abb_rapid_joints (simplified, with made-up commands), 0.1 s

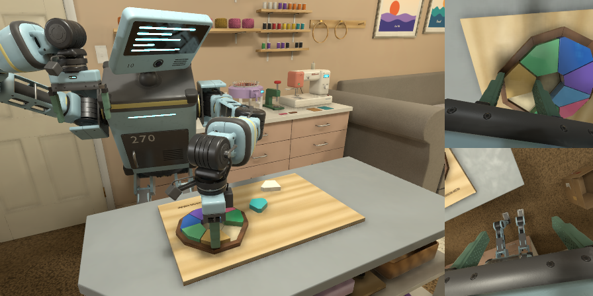R joints 155 40 -84 110 -54 106 -104, 389 -166 1142, 0 0 -100, 0 -100 0, 110. L joints 118 14 -82 52 84 -95 -58, 662 139 898, 0 1 -100, -99 10 0, 49. Torso joints 360. Camera 1156 67 1302, -92 18 -35, 21 98 -3
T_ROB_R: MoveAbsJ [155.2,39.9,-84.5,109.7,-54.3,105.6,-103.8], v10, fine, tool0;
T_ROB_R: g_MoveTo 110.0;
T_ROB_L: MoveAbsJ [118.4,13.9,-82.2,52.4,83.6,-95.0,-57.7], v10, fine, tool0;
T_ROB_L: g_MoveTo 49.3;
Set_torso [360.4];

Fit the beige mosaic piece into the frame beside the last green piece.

T_ROB_L: g_MoveTo 59.3;
